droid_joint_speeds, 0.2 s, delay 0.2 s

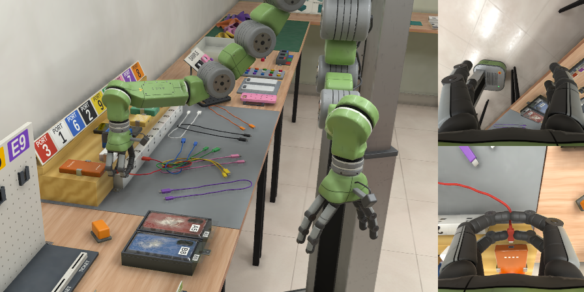R joints -8 32 3 57 143 114 89, 603 -123 88, 0 0 -100, 47 88 1, 0, tips 19 -7 130, 18 6 130, -18 11 130, -18 -13 130. L joints 66 -16 82 47 119 150 -122, 250 578 255, 0 0 -100, 100 10 0, 126, tips 18 74 147, 18 -74 147, -18 -74 147, -18 74 147. Torso joints 830. Base. Camera 777 1469 893, -26 -87 -41, -96 28 3

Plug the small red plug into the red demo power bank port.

[0.03, 0.12, -0.05, -0.13, 0.05, -0.10, 0.05, 1.00, 0.000, 0.000, 0.000, 0.000, 0.000, 0.000, 0.000, 0.000, 0.000, 0.000, 0.000, 0.000, 0.00, 0.00, 0.00, 0.00, 0.00, 0.00, 0.00, 0.00, 0.000, 0.000, 0.000, 0.000, 0.000, 0.000, 0.000, 0.000, 0.000, 0.000, 0.000, 0.000, 0.000, 0.000, 0.000, 0.00]
